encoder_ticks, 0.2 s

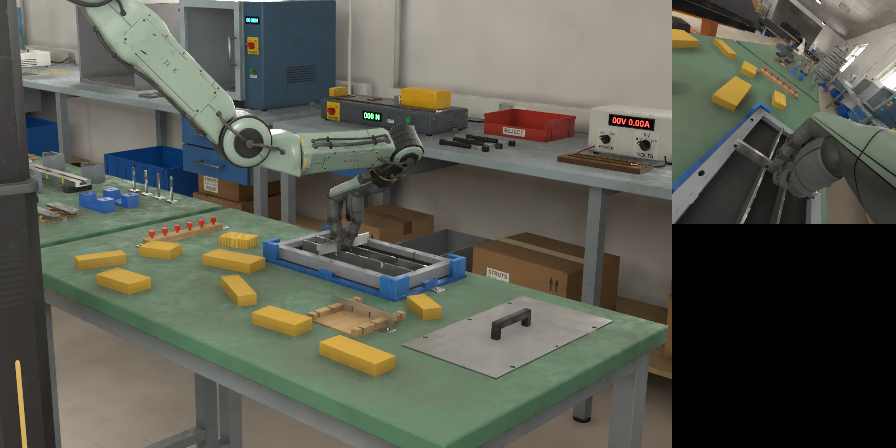R joints 11 36 55 38 -107 -107, 623 17 55, -5 6 -100, -22 97 7, 0, tips 19 46 149, 31 63 150, 8 65 150, -13 52 67. Torso joints 751. Base. Camera -472 -1691 624, 51 82 -26, 85 -53 0
2169,2455,2674,2485,830,835,0,19,46,149,31,63,150,8,65,150,-13,52,67,751,0,0,2048

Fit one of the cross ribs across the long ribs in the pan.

2169,2457,2660,2482,840,827,0,22,66,141,28,53,146,7,58,146,-13,52,67,751,0,0,2048
